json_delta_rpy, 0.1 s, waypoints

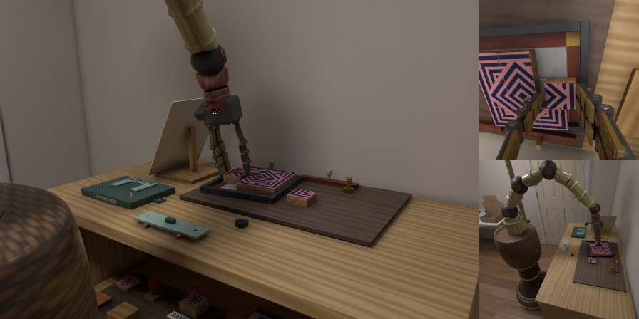R 712 215 60, 21 -9 -97, -25 96 -14, 54. Base. Camera 14 -480 319, 70 68 -24, 69 -72 -1

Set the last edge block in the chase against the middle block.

{"arm": {"position": {"x": 1.6, "y": -8.6, "z": 0.2}}, "base": {"forward": 0.9, "left": 0.0, "turn_left": 0.0}}
